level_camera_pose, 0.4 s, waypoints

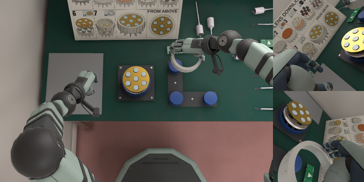R 188 995 363, -2 100 1, -96 -2 29, 81, tips 12 -22 97, 18 100 98, 4 99 100, -10 96 99. L -140 957 240, 13 99 2, -24 5 -97, 15, tips 13 -20 104, 13 -59 105, 5 -37 62, -8 -34 55. Base. Camera 1106, 1 97 23, 100 -1 0
R547749341498600501404498529081t500500500i500500500m500500500r500500500 L465739310513599502476505403015t500500500i500500500m500500500r500500500 B500500500

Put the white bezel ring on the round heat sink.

R524749331498600497402498482081t499501501i499493503m501498500r500497501 Lr500500499
